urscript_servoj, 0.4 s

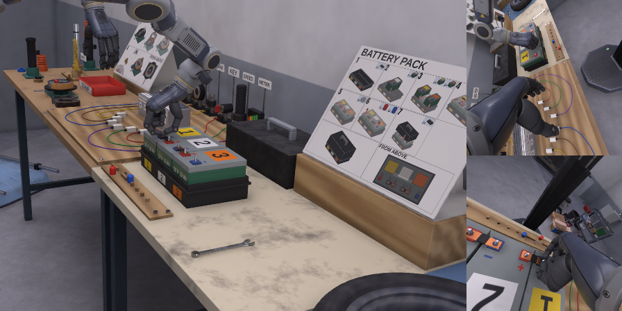R joints 0 77 -127 30 -41 91 34, 481 -79 104, 0 -1 -100, -98 21 0, 0, tips 18 35 106, 19 56 108, 7 44 69, -10 40 61, -21 40 55. L joints 68 68 -80 99 86 -88 -47, 420 271 251, -7 25 -97, -25 93 26, 85, tips 15 3 124, 21 -97 125, 4 -97 125, -12 -98 122, -27 -94 107. Torso joints 684. Base. Camera -91 -1344 534, 50 80 -32, 86 -51 6
servoj([-0.0076, 1.3397, -2.2189, 0.5270, -0.7084, 1.5811, 0.5956]) # right
rq_move(255) # right
set_thumb([0.018, 0.035, 0.106]) # right
set_index([0.019, 0.056, 0.108]) # right
set_middle([0.007, 0.044, 0.069]) # right
set_ring([-0.010, 0.040, 0.061]) # right
set_little([-0.021, 0.040, 0.055]) # right
servoj([1.1900, 1.1869, -1.3946, 1.7288, 1.4925, -1.5304, -0.8221]) # left
rq_move(30) # left
set_thumb([0.015, 0.003, 0.124]) # left
set_index([0.021, -0.097, 0.125]) # left
set_middle([0.004, -0.097, 0.125]) # left
set_ring([-0.012, -0.098, 0.122]) # left
set_little([-0.027, -0.094, 0.107]) # left
set_torso([0.684])
set_base([0.000, 0.000, 0.0000])

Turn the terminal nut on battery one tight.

servoj([0.3098, 1.3859, -2.1742, 0.8946, -0.5917, 1.1278, 1.1794]) # right
set_thumb([0.018, 0.040, 0.104]) # right
set_index([0.020, 0.049, 0.104]) # right
set_middle([0.007, 0.044, 0.065]) # right
set_ring([-0.010, 0.040, 0.058]) # right
set_little([-0.021, 0.040, 0.053]) # right
servoj([1.1902, 1.1868, -1.3942, 1.7279, 1.4929, -1.5304, -0.8231]) # left
rq_move(29) # left
set_little([-0.028, -0.097, 0.106]) # left
